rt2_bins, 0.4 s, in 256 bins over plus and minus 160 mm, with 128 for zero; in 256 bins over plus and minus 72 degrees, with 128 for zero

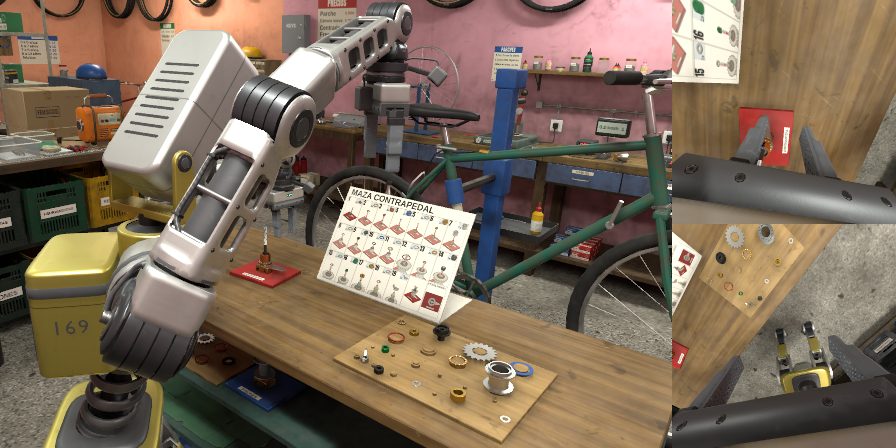R 403 26 497, 0 0 -100, 0 -100 0, 110. L 329 612 177, 4 -5 -100, -82 -57 0, 43. Base. Camera 121 -815 661, 23 92 -31, 97 -23 3

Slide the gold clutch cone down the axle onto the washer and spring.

0 128 128 128 128 128 128 0 157 59 119 123 125 150 156 128 128 128
